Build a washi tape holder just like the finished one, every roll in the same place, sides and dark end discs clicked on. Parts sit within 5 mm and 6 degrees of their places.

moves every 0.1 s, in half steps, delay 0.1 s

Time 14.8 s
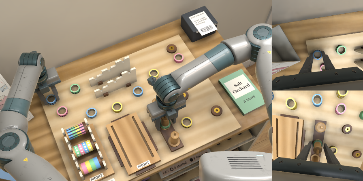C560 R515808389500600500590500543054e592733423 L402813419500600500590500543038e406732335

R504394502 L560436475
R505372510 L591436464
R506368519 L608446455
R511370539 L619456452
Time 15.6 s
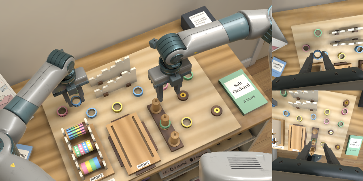C560 R517769401500600500590500543054e599709422 L434796407499600501590500543038e401720328

R531476625 L627474451
R531504629 L627476451
R531528627 L625476450
R530548621 L627478449
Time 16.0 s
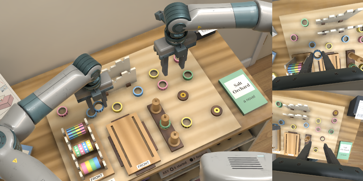C560 R522765424500600499590501543054e606708422 L456792398499600501590500543038e403716331

R528564617 L625480448
R527576611 L627482449498500498500e546484548
R525588603 L625482450
R522596594 L625484450
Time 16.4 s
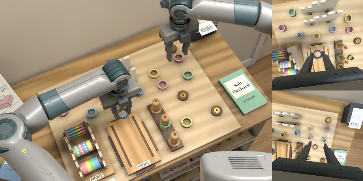C560 R527776445500600499590501543054e609715422 L479788389499600501590500543038e410713338

R521604588 L625486448
R517608578 L625488448
R514604565 L623488448
R510586549 L619492450
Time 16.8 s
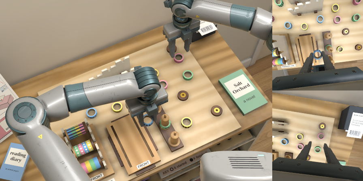C560 R531794461500600499590501543054e608724423 L501786381499600500590500543038e421710348

R507562533 L608494453
R503538516 L583498463e567494538
R499522506 L556500475
L529504484
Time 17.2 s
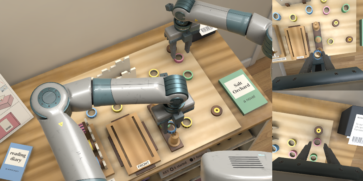C560 R532805467500600499590500543054e606731423 L520785374499600500590500543038e436709358

L515504489
R498498498
L502500496
hold
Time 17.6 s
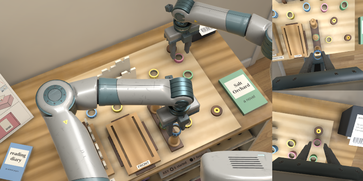C560 R532806467500600500590500543054e605731423 L523786372500600500590500543038e440708360

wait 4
L498498498
R496496496 L496500498
hold
hold
L498498496
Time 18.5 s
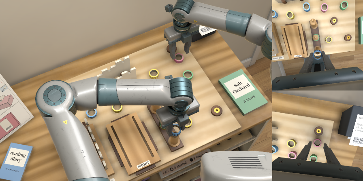C560 R532806467500600500590500543054e605731423 L522786372500600500590500543038e439709360

hold
hold
L500514496
L500532496
L501550494
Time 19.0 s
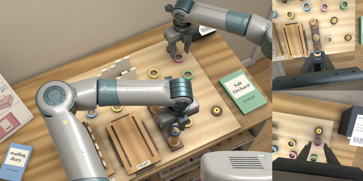C560 R532806467500600500590500543054e605731423 L522788372500600500590500543038e439709360

L498560496502500500500
L498572496
L500578498
L500570498
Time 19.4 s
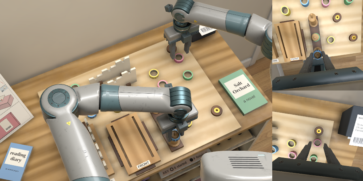C560 R532806467500600500590500543054e605731423 L522799372500600500590500543038e440716361

R500500498 L498552498
R498512498 L498532496
R498526498 L498518496
R496536496
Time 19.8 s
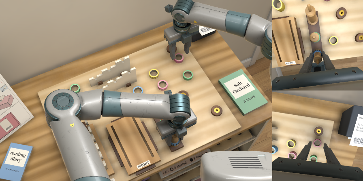C560 R532808467500600500590500543054e605732423 L522809372500600501590500543039e440724361

R498536496 L500502498500500500515
R498528496
R498516498 L500496498
R498508498 L498480498
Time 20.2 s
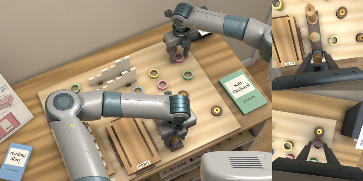C560 R531814467500600500590500543054e604735423 L522810372500600500590500543054e440725361

R500502498500500500482 L498458498
L498424498e494446496
L496394498e491424491
Re492496501 L486376503
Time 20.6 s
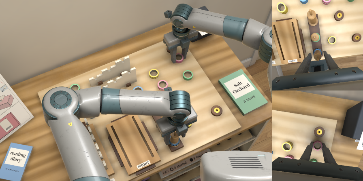C560 R531815467500600500590500543039e604736423 L522801372500600501590500543054e440720361

R498494496 L469376509
R498480496 L440396521
R497462494 L413426533
R488436475 L390468541
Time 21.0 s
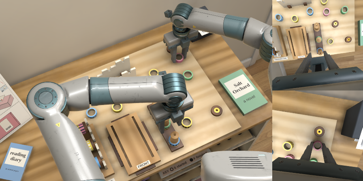C560 R531813467500600500590500543038e604735423 L515780375500600501590500543054e435706357

R478420450 L382504544
R467418421 L380534544
R460426402 L384550544
R455438390 L386558544
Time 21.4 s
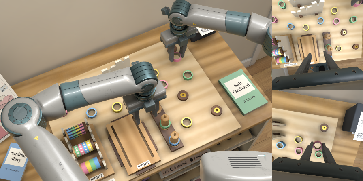C560 R527800457500600501590500543038e606728423 L495781383500600500590499543054e420707347

R454446386 L388562543
R452454381 L388564543
R450460381 L388564543e461540463
R450466379e458478502 L388562543e469534467
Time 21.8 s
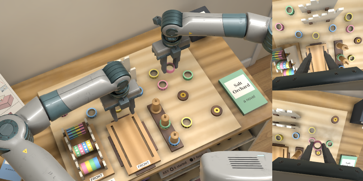C560 R519791437500600501590500543038e604724423 L474793391500600500590500543054e410716338

R450470379 L388556543
R452474383 L390548543
R455482392 L396540541
R465490417 L417526533
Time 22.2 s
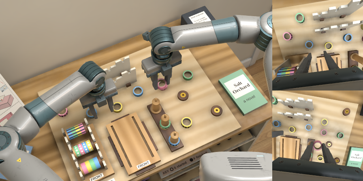C560 R510786416500600501590500543038e596720423 L454803399500600500590500543054e404722332

R477498442 L442514523
R489502467 L467502513
R498504482 L483500507
L494498503
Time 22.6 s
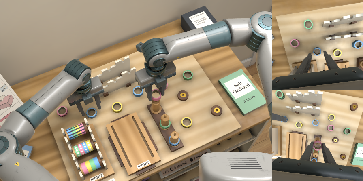C560 R506786407500600500590500543038e590719423 L444806403500600500590500543054e402725330

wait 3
R500498498
hold
R502500498 L504496498
R502500500
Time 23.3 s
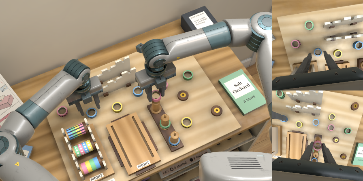C560 R506786406500600500590500543038e589720423 L443806404500600501590500543054e402725330

hold
hold
hold
R502514498
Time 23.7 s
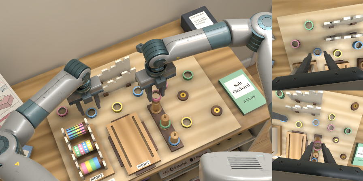C560 R506786406500600500590500543038e590720423 L443806404500600501590500543054e402725330

R502532498
R502550498
R502562498
R502574498
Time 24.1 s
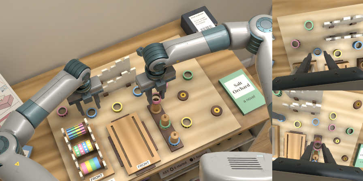C560 R506793406500600500590500543038e590723423 L443806404500600501590500543054e402725330

R500580496
R502570498
R502554498
R502532498
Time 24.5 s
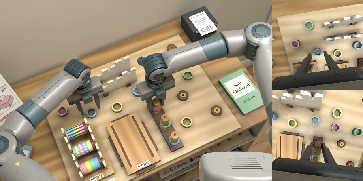C560 R506806406500600500590500543039e589731423 L443806404500600501590500543054e402725330

R502518498500500500515
hold
hold
hold
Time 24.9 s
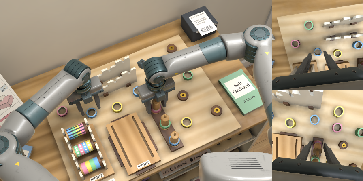C560 R506810406500600500590500543054e589734423 L443806404500600501590500543054e402725330

R500496498
R500484498
R500466498
R502434500
R502406502
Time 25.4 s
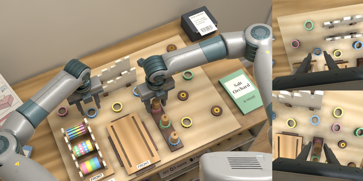C560 R506806406500600500590500543054e589733423 L443806404500600501590500543054e402725330

R505392510e504434502 Le503504506
R508400523
R514442547
R520490566
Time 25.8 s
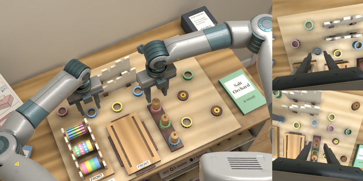C560 R507789409500600500590500543054e591722423 L443806404500600501590500543054e402725330

R525540578
R525566582
R523576578
R520572568 L500498498
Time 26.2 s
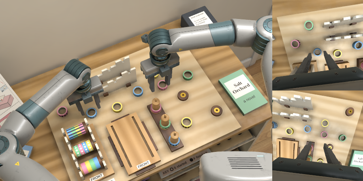C560 R511795423500600499590500543054e595724424 L443806404500600501590500543054e402725330

R516554552
R513536535
R506518521
R505508510
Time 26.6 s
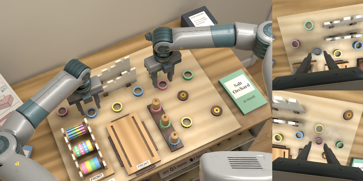C560 R513805433500600499590500543054e598730423 L443806404500600501590500543054e402725330

R502502504
hold
hold
hold
R500512498
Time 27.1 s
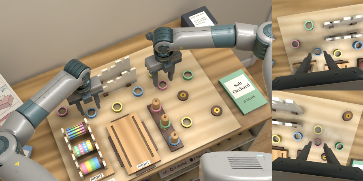C560 R514806434500600500590500543054e598731423 L443806404500600501590500543054e402725330

R502528500
R502538500
R500538500
R500530498
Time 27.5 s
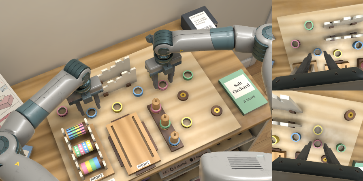C560 R514811434500600500590500543054e598733423 L443806404500600501590500543054e402725330

R500520498
hold
hold
hold
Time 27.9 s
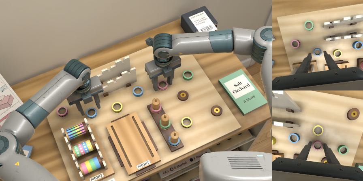C560 R513815434500600500590500543054e597736423 L443806404500600501590500543054e402725330

R502498498500502500483
hold
hold
R500498498502500500495
R500490498
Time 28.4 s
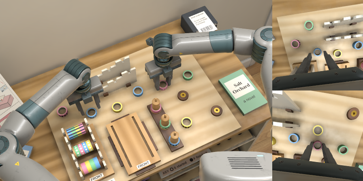C560 R514815434500600500591500542039e598736423 L443806404500600501590500543054e402725330

R500476498
R501450492500500500507
R502420478
R502402456e506448503
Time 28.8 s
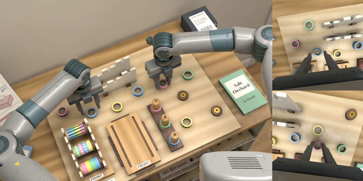C560 R514811434500600500591500542038e598734423 L443806404500600501590500543054e402725330

R502400434e504444502
R501408416e498448502 Le503504506
R502420402e494456501
R501430392
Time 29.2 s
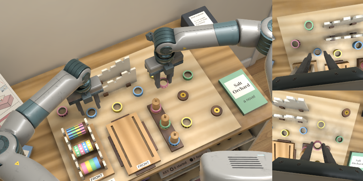C560 R514794424500600501591500542038e599724424 L443806404500600500590500543054e402725330

R502444384
R502468382
R502486388
R502504404
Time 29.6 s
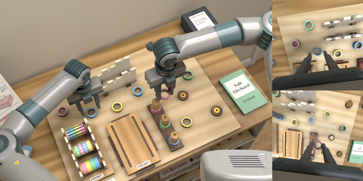C560 R514784404500600501591500542038e597718424 L443806404500600501590500543054e402724330

R502512430e478504498
R502514456
R502510476
R501502488
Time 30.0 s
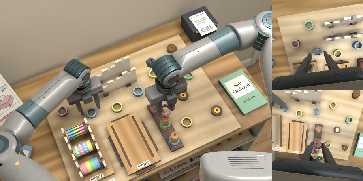C560 R514786390500600501591499543038e592719423 L443806404500600500590500543054e402725330

hold
hold
hold
R500514500
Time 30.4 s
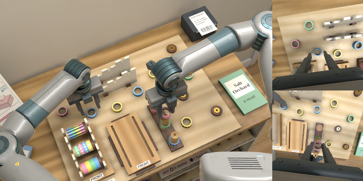C560 R514786389500600500591500542038e592719423 L443806404500600501590500543054e402725330

R500528500
R502546500
R502556498
R502564498500500502500
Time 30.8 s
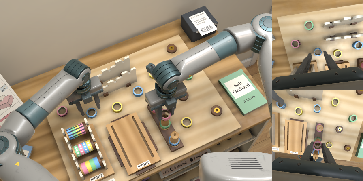C560 R514792389500600500591500542038e591722423 L443806404500600501590500543054e402725330

R502564498
R502556498
R502542498 L502500498
R500524498 L502514498
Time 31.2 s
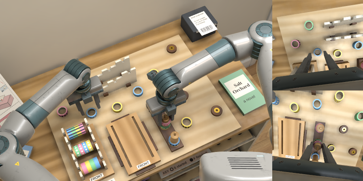C560 R514803389500600500590500543039e592730423 L443806404500600501590500543054e402725330

R500514498 L502528498498500500500
L500538498
R500502500500500500514 L500538498
L502530498
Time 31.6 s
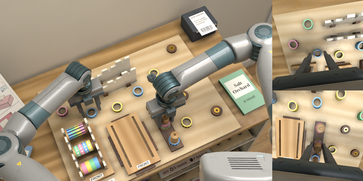C560 R514806389500600500591500542040e592732423 L443811404500600500590500543054e403727331

R502496498 L502520498e505508506
R502482498 L502508500
R502464498 L500502500502500500482
R500432502 L502498498
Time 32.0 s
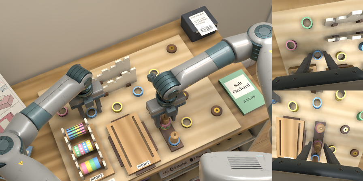C560 R514804389500600500591500543053e592732423 L443815404500600500590500543054e403729331

R499406506
R496392526e508428501
R494400548 L500496498
R489434577 L500484498
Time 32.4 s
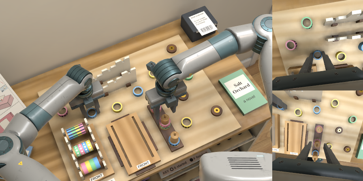C560 R514788392499600500591501543053e593723424 L444815404500600500590500543039e403729331

R485474601 L504466498
R484514613 L525442494
R484540613 L549426488
R487556609 L578422483
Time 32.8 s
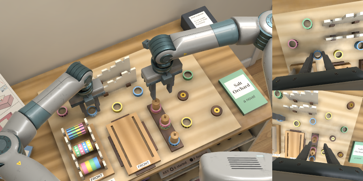C560 R511784410500600499591501543053e595718423 L446808403500600500590500543039e403727331

R487562607 L596430478
R485566605 L610442475e535464539
R485568605 L615450474498500500500
R486564599 L617456474
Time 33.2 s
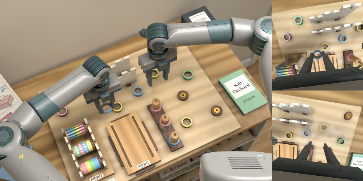C560 R508795430500600499591501542053e594725424 L463796400500600501590500543039e406720335

R488556591 L619462472
R490540569 L619466472
R492526547 L621468472
R496512528 L621472470e570480554
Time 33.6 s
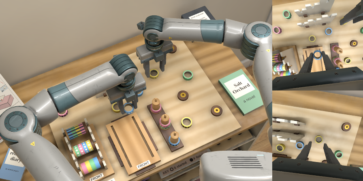C560 R506805445500600499591501542053e588730423 L484790396499600500590501543039e415715344

R497506516 L621476470e572480552
L613482473
L602486477
R500498498 L576494480
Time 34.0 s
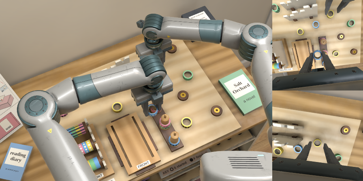C560 R505806448500600499591501543053e587732423 L505786391499600500590501543039e428711353

L551500486
L527504490
L514504495
L504502496
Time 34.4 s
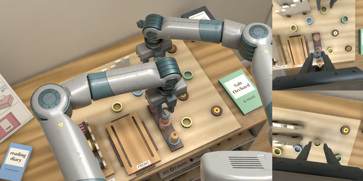C560 R505806448500600500591501543053e587732423 L514786389500600500590501543039e436711358

hold
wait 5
L498498496
hold
hold
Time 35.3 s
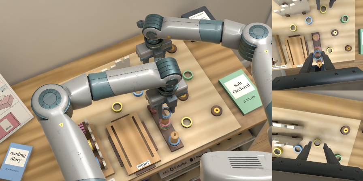C560 R505806448500600500591501542053e587732423 L514786389500600500590500543039e436711358

L498498498
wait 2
L500516500
L500534500502500500500
L500552500
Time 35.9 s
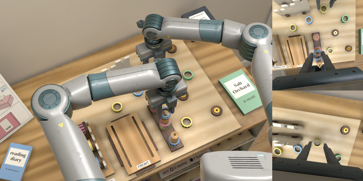C560 R505806448500600500591501542053e587732423 L514788389500600500590500543039e436711358

L500560498
L498558498
L500548498
L500532498
